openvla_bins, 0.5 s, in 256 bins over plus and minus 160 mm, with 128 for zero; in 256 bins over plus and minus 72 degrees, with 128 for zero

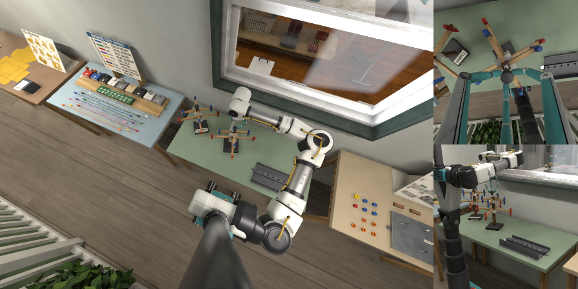R 118 -112 956, 0 38 92, 47 82 -34, 27, tips 0 -16 199, 18 11 199, -19 12 199. Base. Camera 1179, 0 -38 -92

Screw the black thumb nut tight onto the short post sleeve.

130 126 134 128 128 128 18 128 128 128 128 128 128 128 128 128 128 128 128
